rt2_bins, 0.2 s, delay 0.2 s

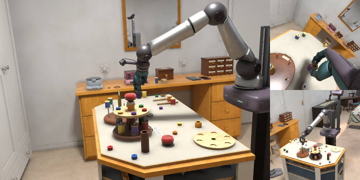R 604 -132 136, -1 -1 -100, -1 -100 1, 22, tips 15 27 124, 24 63 125, 6 65 125, -10 43 56, -22 42 51. Base. Camera 854 1082 432, -18 -96 -23, -98 20 -5

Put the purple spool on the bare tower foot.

0 138 141 125 129 128 122 238 128 128 128 128 128 128 128 128 128 128 128 128 128 128 128 128 128 128
